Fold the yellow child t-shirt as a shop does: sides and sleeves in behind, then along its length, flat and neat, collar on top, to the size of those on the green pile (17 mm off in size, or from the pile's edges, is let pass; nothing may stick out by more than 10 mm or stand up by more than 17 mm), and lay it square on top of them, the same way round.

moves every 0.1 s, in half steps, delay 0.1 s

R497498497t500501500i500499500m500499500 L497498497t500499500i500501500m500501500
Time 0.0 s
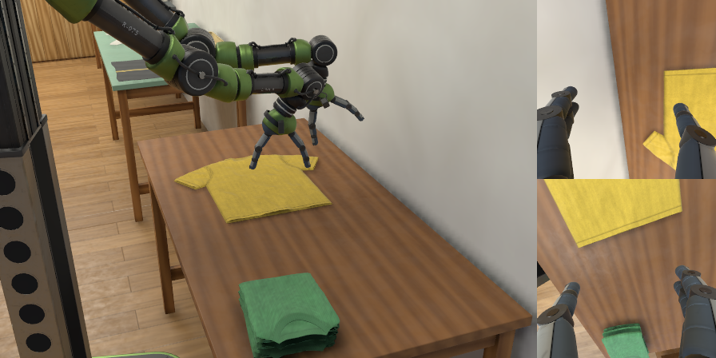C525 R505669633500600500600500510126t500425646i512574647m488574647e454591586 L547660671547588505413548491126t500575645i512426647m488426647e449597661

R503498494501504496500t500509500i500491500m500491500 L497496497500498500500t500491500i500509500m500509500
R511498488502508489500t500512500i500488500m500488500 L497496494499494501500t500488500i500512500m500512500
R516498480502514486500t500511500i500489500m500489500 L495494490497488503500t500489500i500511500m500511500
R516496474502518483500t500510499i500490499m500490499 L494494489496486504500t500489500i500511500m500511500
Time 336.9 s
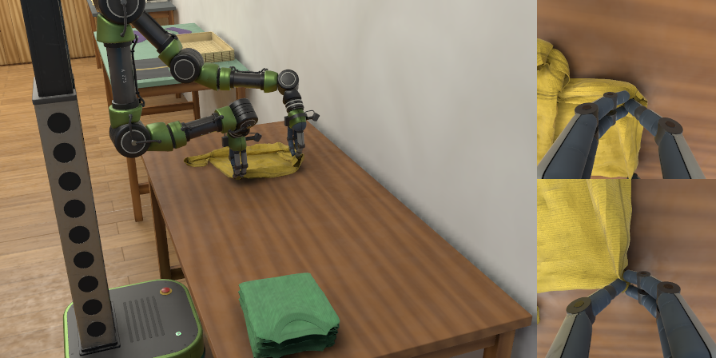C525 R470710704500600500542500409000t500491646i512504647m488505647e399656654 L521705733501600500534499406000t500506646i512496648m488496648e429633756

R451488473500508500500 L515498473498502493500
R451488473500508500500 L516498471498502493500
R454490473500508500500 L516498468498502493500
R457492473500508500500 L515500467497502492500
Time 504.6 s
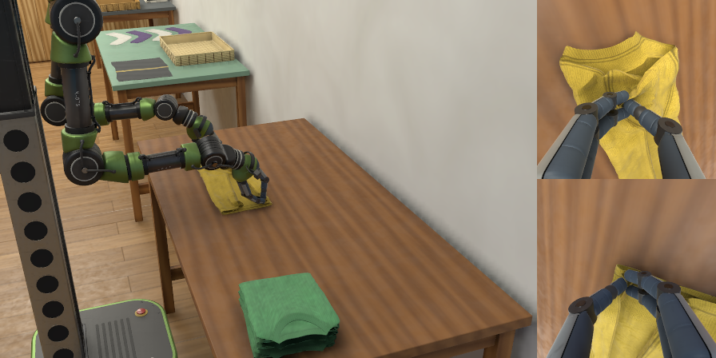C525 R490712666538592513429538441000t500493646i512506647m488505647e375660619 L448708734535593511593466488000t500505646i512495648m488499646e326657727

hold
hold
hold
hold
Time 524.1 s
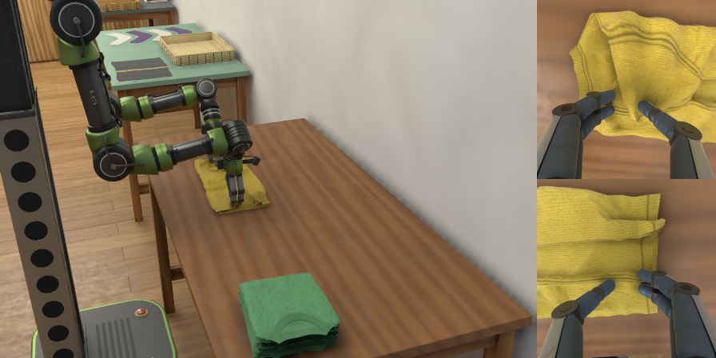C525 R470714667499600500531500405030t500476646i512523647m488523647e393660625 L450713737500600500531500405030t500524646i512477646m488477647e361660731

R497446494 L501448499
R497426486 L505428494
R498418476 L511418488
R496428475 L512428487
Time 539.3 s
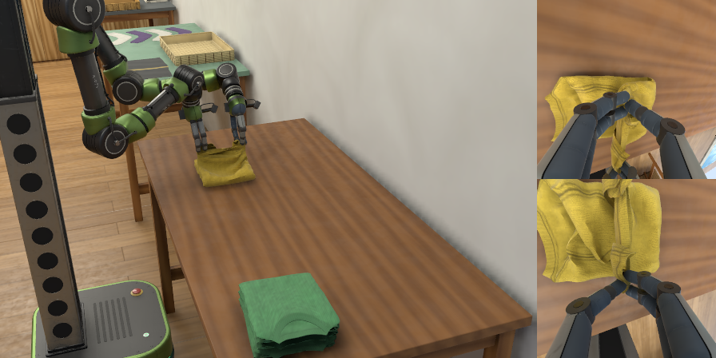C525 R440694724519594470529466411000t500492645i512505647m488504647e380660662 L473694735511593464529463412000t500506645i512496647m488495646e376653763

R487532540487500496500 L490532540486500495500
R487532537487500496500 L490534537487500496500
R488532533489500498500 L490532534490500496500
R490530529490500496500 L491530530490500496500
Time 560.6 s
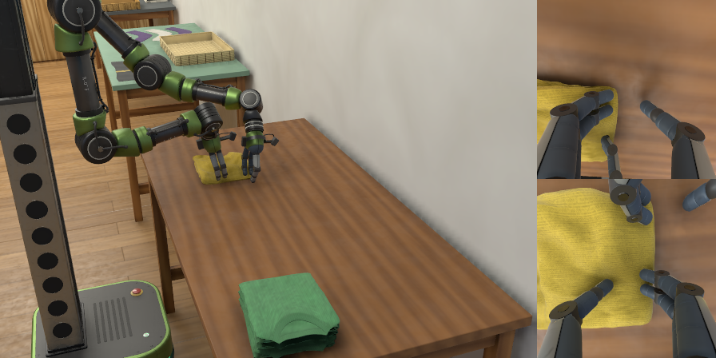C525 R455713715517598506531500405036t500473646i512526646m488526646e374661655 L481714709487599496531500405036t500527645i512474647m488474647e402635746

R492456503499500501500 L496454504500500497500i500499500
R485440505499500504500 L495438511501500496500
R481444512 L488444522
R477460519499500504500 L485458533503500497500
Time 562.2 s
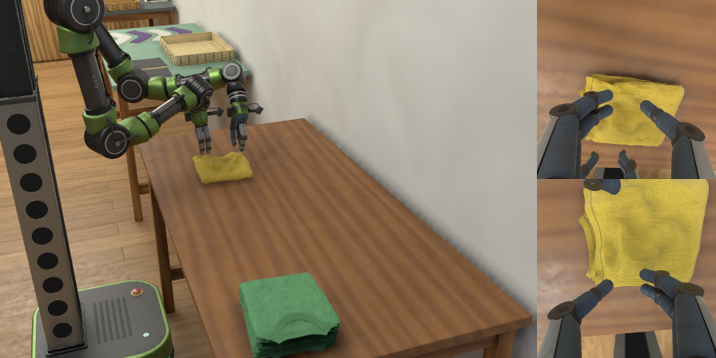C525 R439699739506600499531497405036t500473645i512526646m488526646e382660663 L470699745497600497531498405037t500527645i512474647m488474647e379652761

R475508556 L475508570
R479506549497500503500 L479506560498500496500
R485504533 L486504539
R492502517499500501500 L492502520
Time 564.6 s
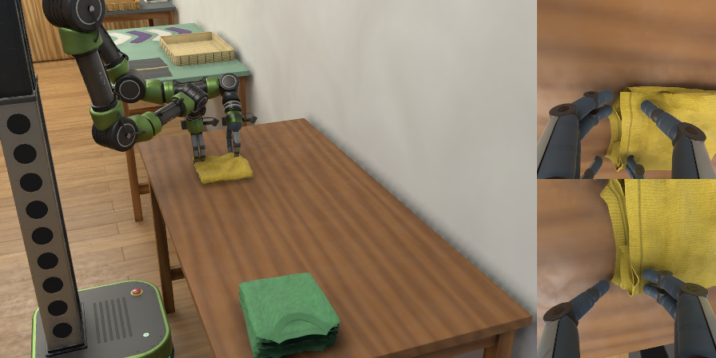C525 R433714752504599491526490404045t500468645i512530646m488530646e385659670 L466714757499600492524492403038t500528645i512474647m488473647e377652765

Lt500499500
hold
R499504499500500500500i500501501
hold
hold
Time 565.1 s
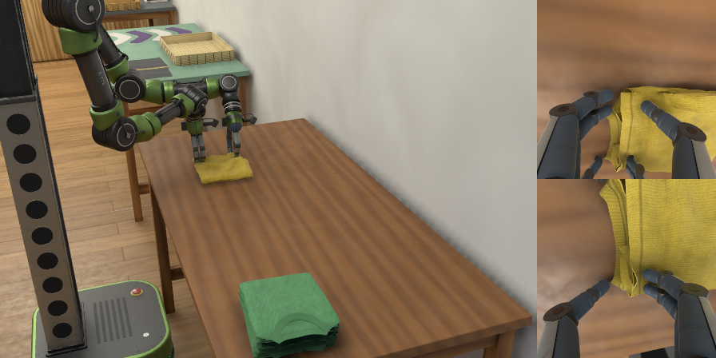C525 R433715752505599491526490404045t500468645i512530646m488530646e385659670 L466714757499600491524492403038t500528645i512474647m488473647e377652765

R498502496499500499500t500503501i500498501m500497501 L497504497496500499500t500497501i500504500m500503500
R500502492496500499500t500504500i500496500m500495500 L498504493491500497500t500496500i500505500m500505500
R501502490t500504500i500495500 L500504492489500498500t500496500i500505500
R501504487496500499500t500505500i500495500m500495500 L500504492t500495500i500505500m500505500
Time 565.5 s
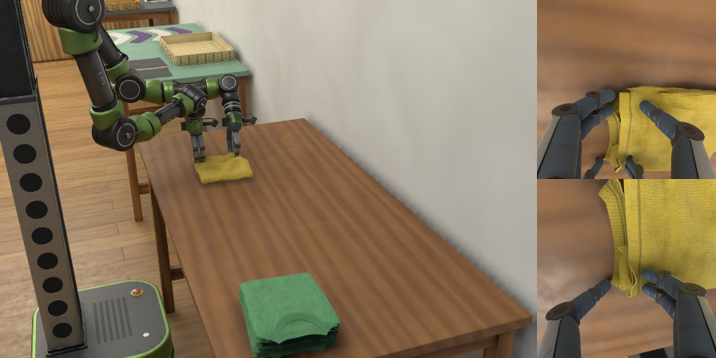C525 R433714751506599489526488404040t500471645i512528646m488528647e385659670 L466715757500599488524488404033t500526645i512477647m488476647e377652766

Rt500505500i500496500m500495500 L500504492496500499500t500496500i500505500m500505500
R500502489497500500500i500496500m500495500 L498502490t500496500i500505500m500505500
R500502489497500500500t500505500i500496500m500495500 L498502490499500499500t500496500i500505500m500505500
R502502489497500500500t500505500m500495500 L500502489497500500500t500496500i500505500m500505500
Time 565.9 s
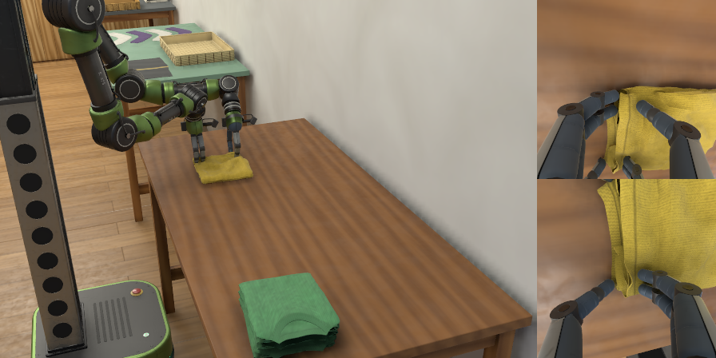C525 R433715750506599488526486404030t500475645i512523646m488523646e385659670 L466715756501599485524485404023t500522645i512482647m488481647e377653766

R501502490i500497501m500495500 L500502489496500499500t500496501i500505500m500505500
R501502490497500500500t500505500i500497501m500496500 L500502489t500496501i500506500m500505500
R500502489496500499500t500505500i500497501m500496500 L498502490496500499500t500496501i500506500m500506500
R500502489496500499500t500505500i500496500m500495500 L500502492496500499500t500495500i500506500m500506500
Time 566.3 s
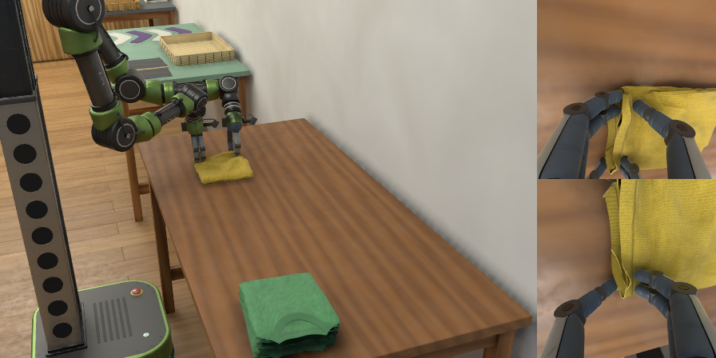C525 R434714749506599486526485405021t500480646i512518646m488518646e385659669 L467714754502598483524483404012t500516646i512488647m488486647e377653766

R500502489496500499500t500505500i500496500 L498504493493500499500t500495500i500506500m500506500
R501502490494500497500t500506499i500496500m500495500 L500504494491500497500t500495500i500507499m500507499
R500502492493500499500t500506500i500496501m500495500 L498504496t500495500i500507499m500507499
R500502494491500497500t500506500i500496501m500495500 L497504497496500499500t500499500i500508499m500508499
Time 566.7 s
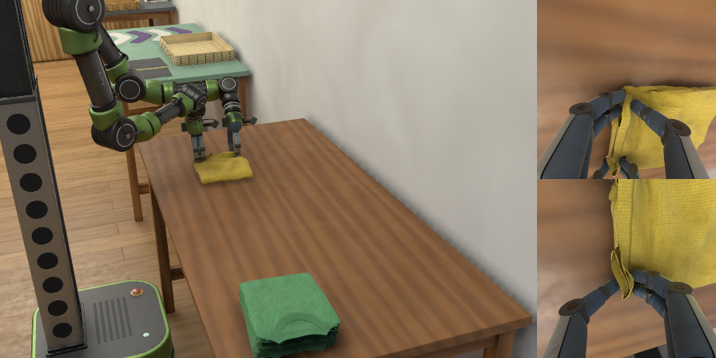C525 R434714747508598483525482405013t500484646i512514646m488514647e384659669 L467714753503598479524479405006t500513646i512491648m488490648e377653766

Rt500506500i500496501m500495500 Lt500500499i500508499
R498504496496500499500t500507499i500495500m500494500 Li500503498m500508499
Rt500502499i500494500m500494500 Lt500494498i500506497m500505498
R498504496i500493499m500493499 Lt500488496i500509496m500508496
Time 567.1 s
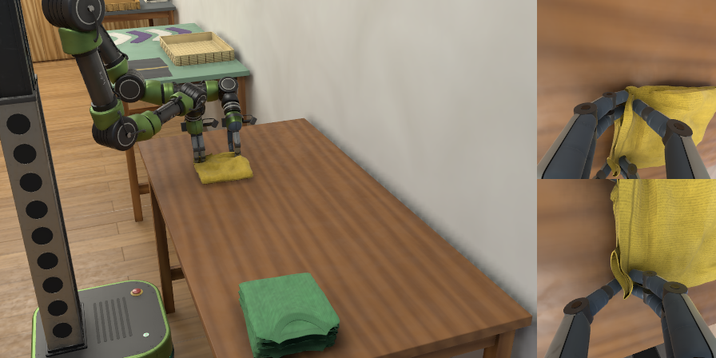C525 R434714747509598480525478406007t500487647i512511647m488511648e385659670 L467714753504597478524477405004t500515646i512494648m488494648e377653766

Rt500507497i500496498m500495497 Lt500483493i500513494m500511494
Rt500514495i500492496m500491496 Lt500482492i500515493m500513493
Rt500519492i500489494m500488494
Rt500518492i500488495m500487495 Lt500484493
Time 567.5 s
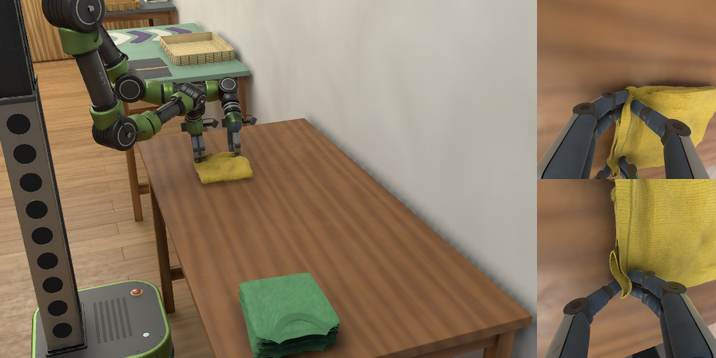C525 R434714747509598480525478406005t500488646i512510647m488509647e385659670 L467715753504597478524477405001t500512645i512495647m488494647e377653766

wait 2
R499500499 L497500497
R499498499 L498496496
R498494496503500500500 L498492496503500500500
R498490496 L498488496504500501500
R498486493504500501500 L500484494
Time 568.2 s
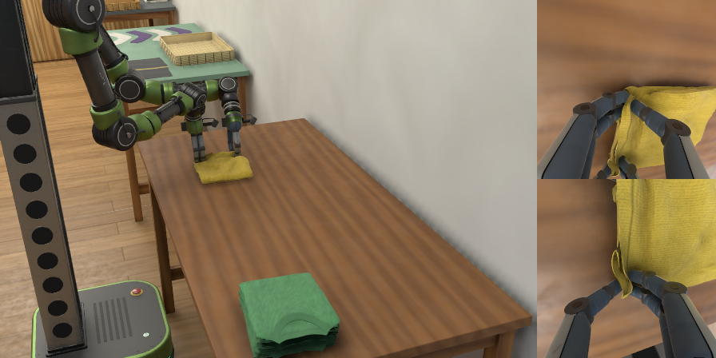C525 R434714747509598480525479406003t500489646i512510646m488509647e385659670 L467714753504598478524478405000t500512645i512495647m488494647e376653766

R498482493504500501500 L500480492504500501500
R501476490506500500500 L501476490506500503500
R502472486506500500500 L502474486
R504468481506500500500 L504470481507500501500
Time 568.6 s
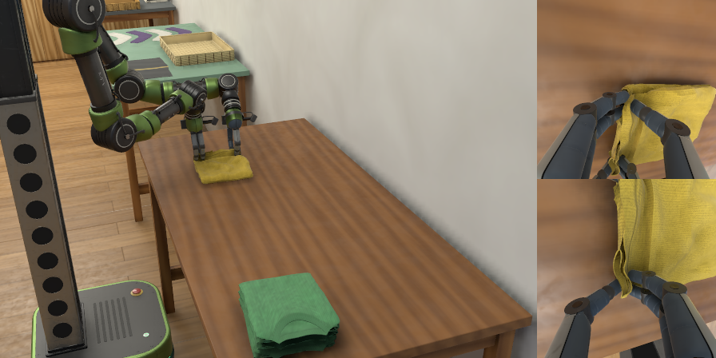C525 R435711746508598483525481405003t500489646i512510647m488508647e384659669 L467711752502598481524481405000t500512645i512495647m488495647e376653766

R505466477507500501500 L505468477507500501500
R505464474508500500500 L505466474507500501500
R506464470 L505466472506500503500
R506464470506500500500 L505466472506500503500
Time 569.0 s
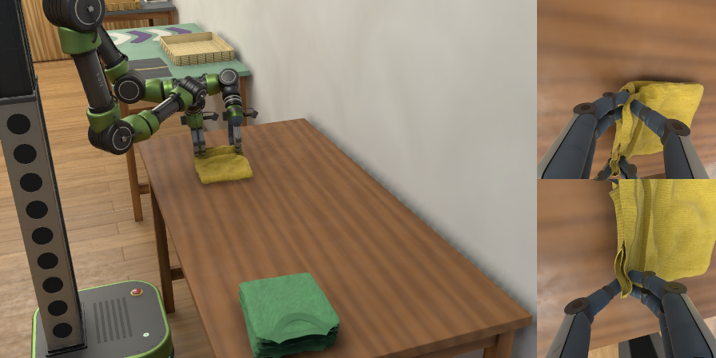C525 R436705742508599487525485404003t500489646i512510647m488508647e383659666 L468706749501599485524485404000t500511645i512495647m488495647e377653764

R505464472506500500500 L506468473506500503500
R503468473506500500500 L505472474506500503500
R502472477506498500500 L504474479504500501500
R504480484 L502482486
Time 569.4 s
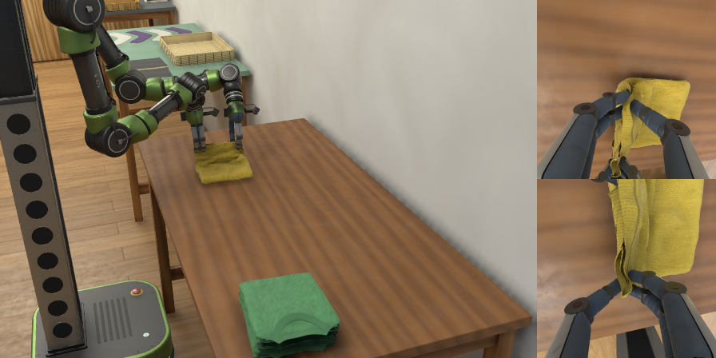C525 R437700738508599490525488404003t500489646i512510647m488508647e381660663 L469701745500599488524488404000t500511645i512495647m488495647e378652762

hold
R500496497
hold
hold
hold
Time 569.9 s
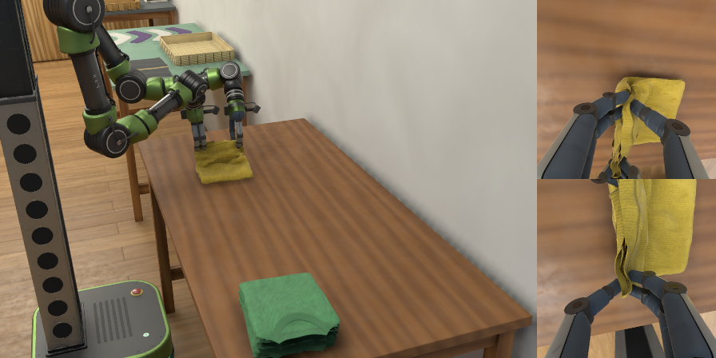C525 R437698737508599491526489404003t500489646i512510647m488508647e381660662 L469700743500599489524489404000t500511645i512495647m488495647e379652762

R500494492501502501500 L498492493503500500500
R501486484503502500500 L500486486
R504478476506500500500 L504478479506500500500
R503472470506500500500m500489495 L506474473507500498500
R505466466507500501500 L508470469507498498500
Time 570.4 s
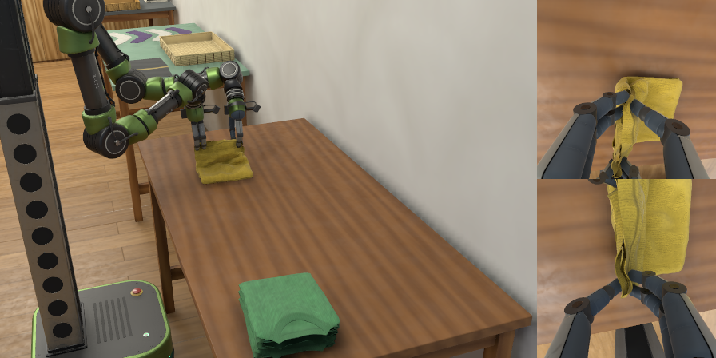C525 R438697735508599493526491404003t500489646i512510646m488508647e380660661 L470698742500600490524490403000t500511645i512495647m488495647e379652761

R507464463508500500500 L507468466508498500500
R507464460508500500500 L506466464508498500500
R509464459508500500500 L507466463510500498500
R509466462 L506468464508500497500
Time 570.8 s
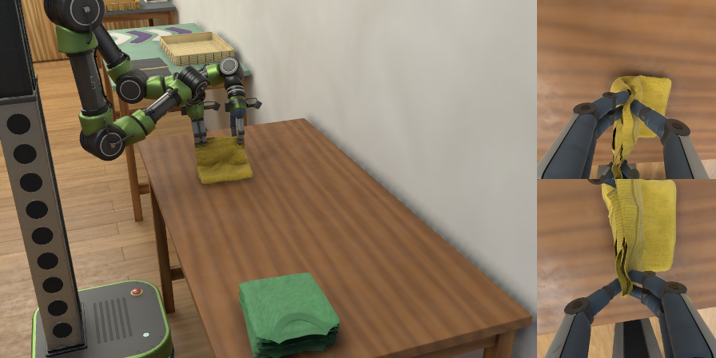C525 R439690728508600498526496403003t500489646i512510646m488508647e377660657 L471692736500600495525495403000t500511645i512495647m488495647e382650758

R507468463506500500500 L507470466508498497500
R506472467506500500500 L505474469
R505478472 L504478476504498498500
R502484483 L502484483
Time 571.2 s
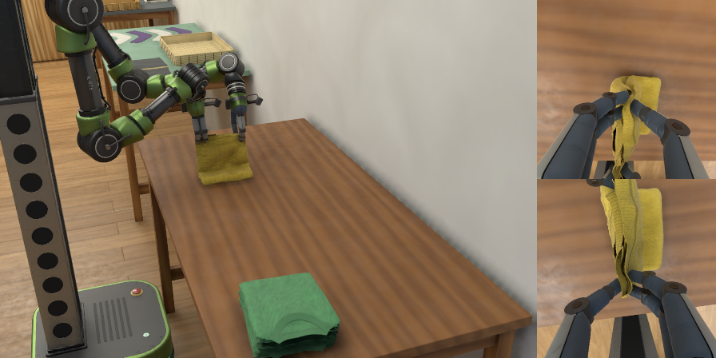C525 R441685722508600502526500403003t500489646i512510646m488508646e376661656 L473688731501600500526499403000t500511645i512495647m488495647e383650755

hold
hold
L497498500
hold
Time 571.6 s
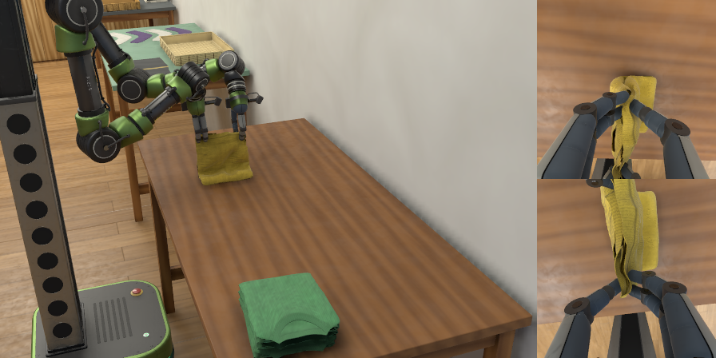C525 R441684721508600502526500403003t500489646i512510646m488508646e376661656 L473687729502600500526500403000t500511645i512495647m488495647e384649755

hold
R497496500 L497496500
R497486500e500488500 L499486499e503486500
R497472500e500472500 L499472499e503472500
R499454499e500456500 L500454500e503454500
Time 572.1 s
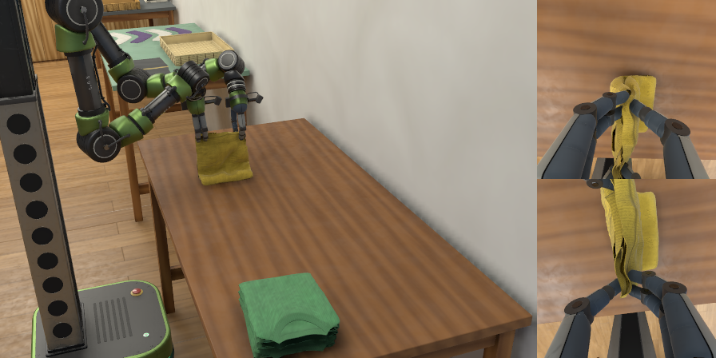C525 R441682721508600502526500403003t500489646i512510646m488508646e376659656 L473685729502600500526500403000t500511645i512495647m488495647e384648755

R499440499e501448501 L497440500e503446500
R497434500e503444503 L497432500e503442500
R497434500e503444503 L497432500e503442500
R497438500e501444501 L499438501e503442500
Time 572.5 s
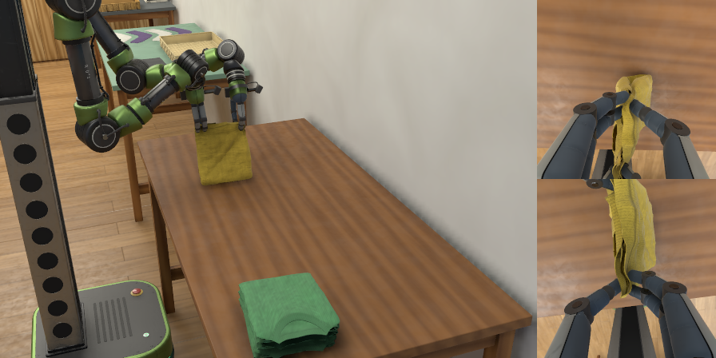C525 R441672721508600502526500403003t500489646i512510646m488508646e376650656 L473675729502600500526500403000t500511645i512495647m488495647e384639755

R497442500e501444501 L499442501e503442500
R497444500e500444500 L499444501e503442500
R497444500e500444500 L497444500e501442499
R497444500e500444500 L499442499e501442499
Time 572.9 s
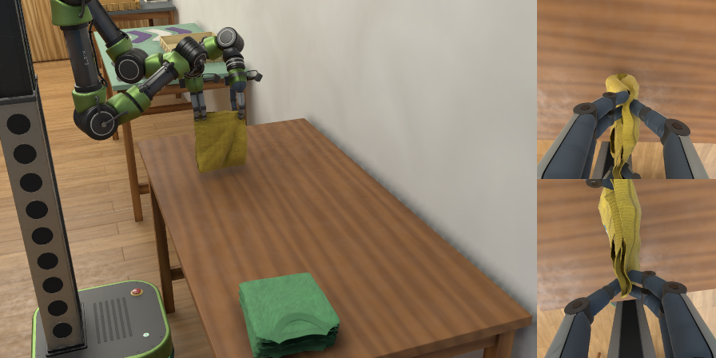C525 R441663721508600502526500403003t500489646i512510646m488508646e376641656 L473666729502600500526500403000t500511645i512495647m488495647e384630755

R497444500e501444501 L499442499e501442499
R497444500e501444501 L499442499e501444499
R500444500e501444501 L497444500e501444499
R500448500e500444500 L497448500e500444500
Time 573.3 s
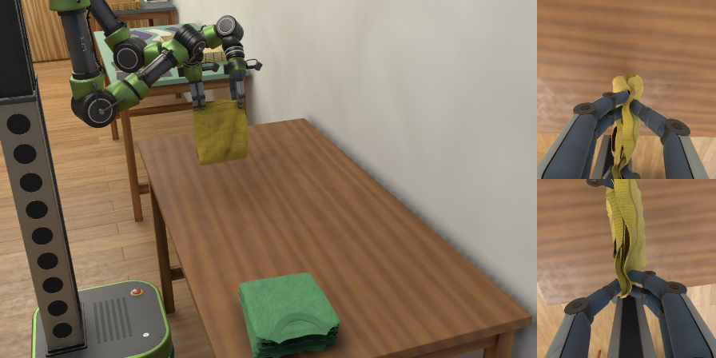C525 R441655721508600502526500403003t500489646i512510646m488508646e376634656 L473658729502600500526500403000t500511645i512495647m488495647e384623755

R497458500e497446497 L497458500e500446500
R497472500e497462497 L497474500e500462500
hold
hold
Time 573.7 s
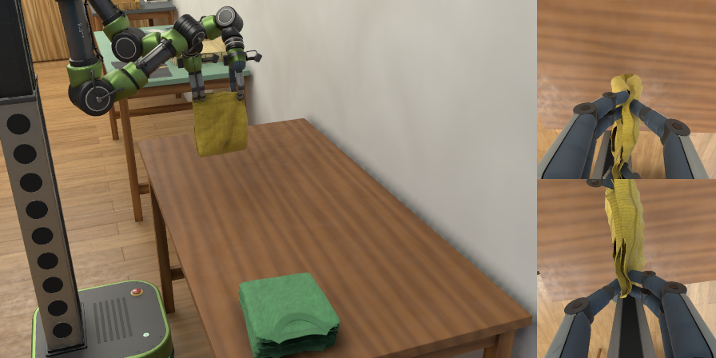C525 R441649721508600502526500403003t500489646i512510646m488508646e376625656 L473651729502600500526500403000t500511645i512495647m488495647e383614755

hold
hold
L499496501501500499500
L497496500
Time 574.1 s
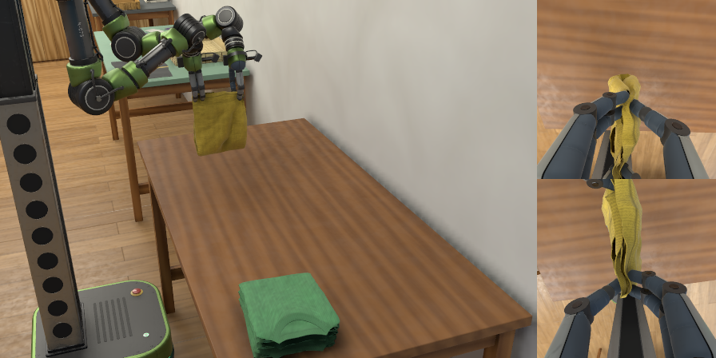C525 R441649721508600502526500403003t500489646i512510646m488508646e376625656 L473651729502600500526500403000t500511645i512495647m488495647e383614755

hold
hold
hold
hold
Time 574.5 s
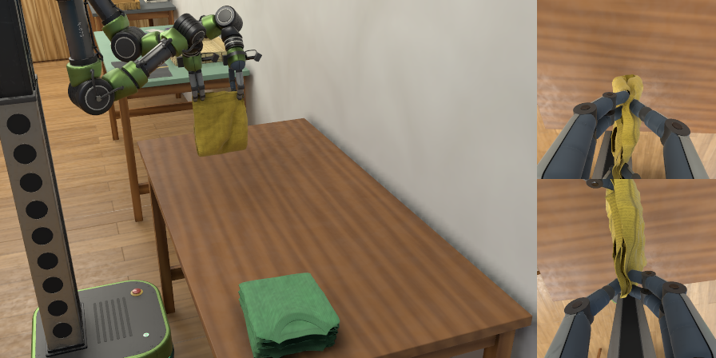C525 R441649721508600502526500403003t500489646i512510646m488508646e376625656 L473651729502600501526500403000t500511645i512495647m488495647e383614755

hold
hold
hold
hold
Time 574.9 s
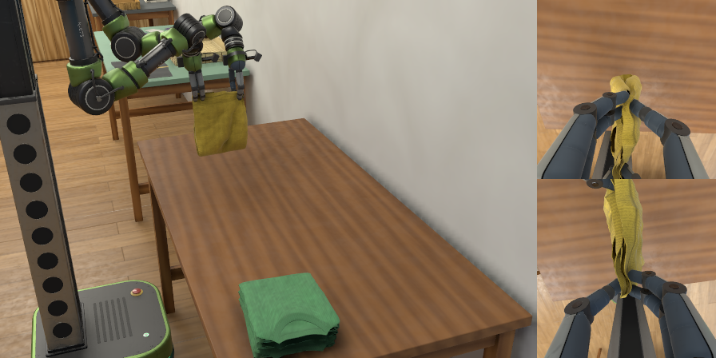C525 R441649721508600502526500403003t500489646i512510646m488508646e376625656 L473651729502600501526500403000t500511645i512495647m488495647e383614755

hold
hold
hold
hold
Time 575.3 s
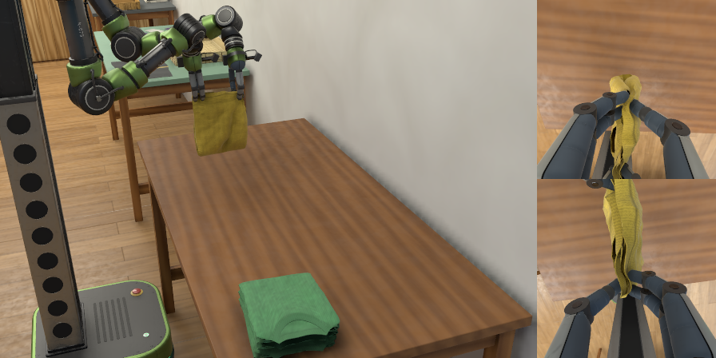C525 R441649721508600502526500403003t500489646i512510646m488508646e376625656 L473651729502600501526500403000t500511645i512495647m488495647e383614755

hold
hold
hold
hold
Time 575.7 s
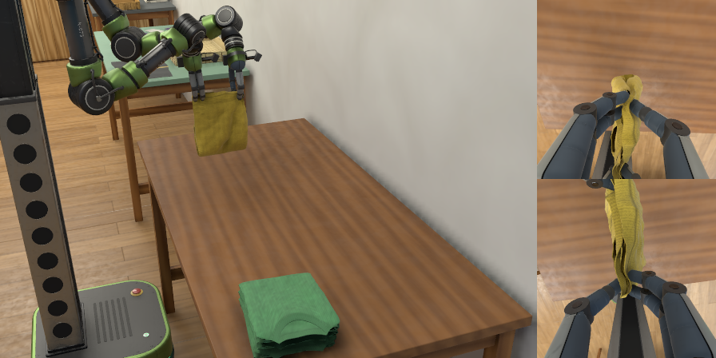C525 R441649721508600502526500403003t500489646i512510646m488508646e376625656 L473651729502600501526500403000t500511645i512495647m488495647e383614755

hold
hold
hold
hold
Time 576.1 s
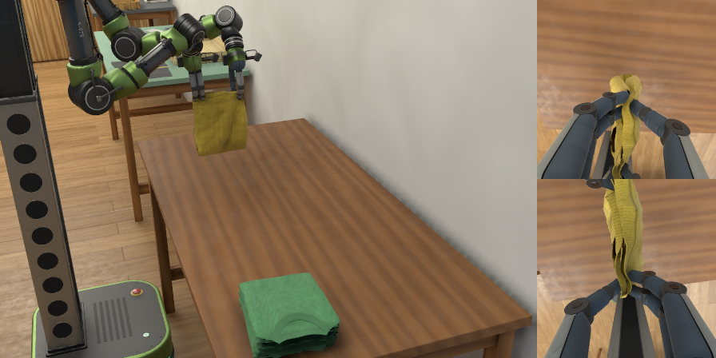C525 R441649721508600502526500403003t500489646i512510646m488508646e376625656 L473651729502600501526500403000t500511645i512495647m488495647e383614755

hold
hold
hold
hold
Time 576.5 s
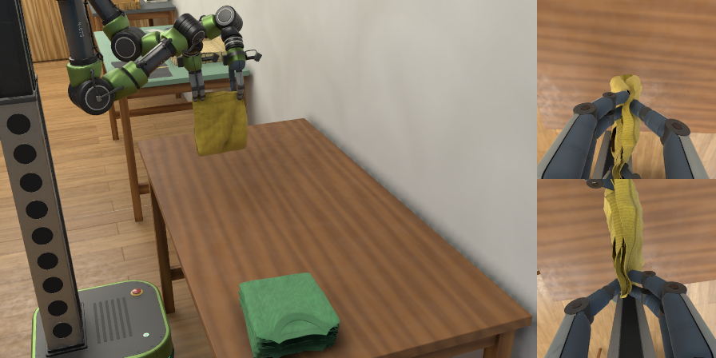C525 R441649721508600502526500403003t500489646i512510646m488508646e376625656 L473651729502600501526500403000t500511645i512495647m488495647e383614755

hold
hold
B500497500
B499492500
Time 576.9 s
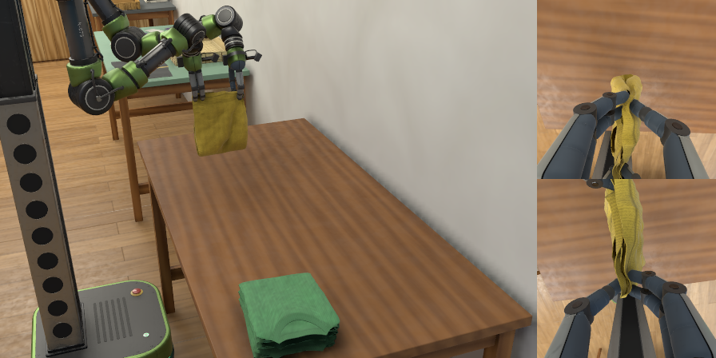C525 R441649721508600502526500403003t500489646i512510646m488508646e376625656 L473651729502600501526500403000t500511645i512495647m488495647e383614755

B499486500
R497500494503500500500 B498480500
R498500493 B498474500
B497468500
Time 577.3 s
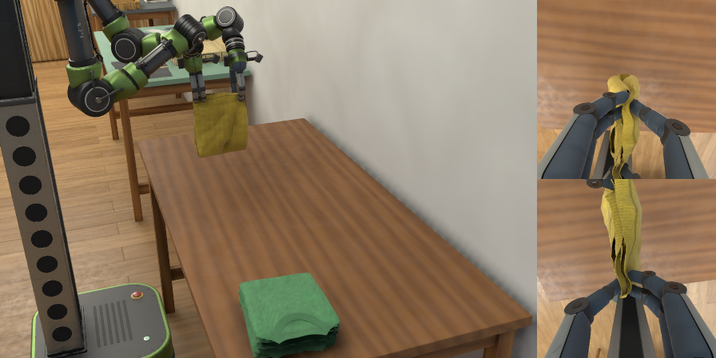C525 R442649715508600502526500403003t500489646i512510646m488508646e377625651 L474651724502600501526500403000t500511645i512495647m488495647e384614750

B497463500
B497458500
B497454500
B496449500
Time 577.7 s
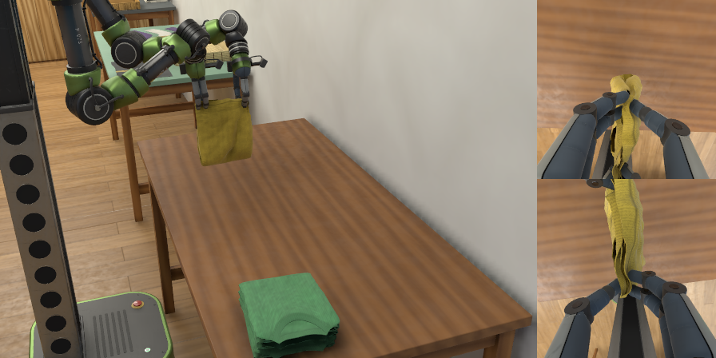C525 R447649697508600503526501403003t500489646i512510646m488508646e381625631 L479651705502600501526500403000t500511645i512495647m488495647e389614730

B495445500
B495442500
B495439500
B495436500
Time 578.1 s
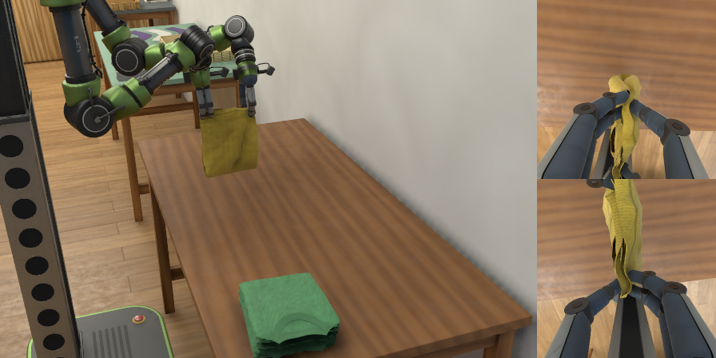C525 R452649676508600503526501403003t500489646i512510646m488508646e386625614 L484651684502600501526500403000t500511645i512495647m488495647e393614713

R499498499 B494433500
B494431500
B494430500
B494430500
